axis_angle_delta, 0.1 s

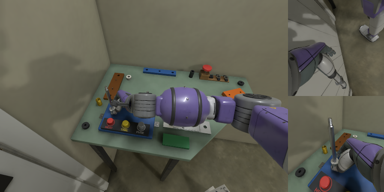R 511 19 838, 10 57 -81, 98 -18 0, 12, tips 15 28 124, 15 65 126, 6 44 67, -10 42 59. L -34 331 403, -62 17 -76, -78 -7 62, 96, tips 15 12 123, 21 -106 124, 4 -106 125, -13 -107 122. Base. Head -16 50. Camera 161 -21 1308, 62 -17 -77, -27 -96 0

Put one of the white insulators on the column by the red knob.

right position: 0.0 -0.1 0.1; gripper: 0.0; thumb: 0.0 0.2 -0.1; index: 0.0 -0.3 -0.1; middle: 0.0 0.0 0.0; ring: 0.0 0.0 0.1
left position: 0.0 0.0 0.0
base: 0.0 0.0 0.0
